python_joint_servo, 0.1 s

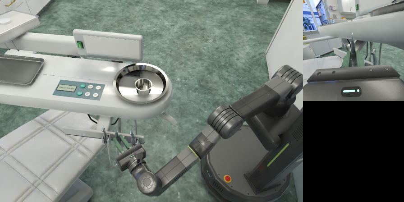R joints -107 92 18 -88 90 111, 50 807 825, 96 28 -3, 28 -96 -1, 16. Torso joints 327. Camera -451 855 1663, 60 -22 -77, -32 -95 2
arm.servo_j([-1.865, 1.607, 0.310, -1.541, 1.572, 1.931])
arm.gripper.move(0.016)
torso.move(0.327)

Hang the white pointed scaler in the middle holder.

arm.servo_j([-1.861, 1.590, 0.292, -1.453, 1.574, 1.929])
arm.gripper.move(0.000)
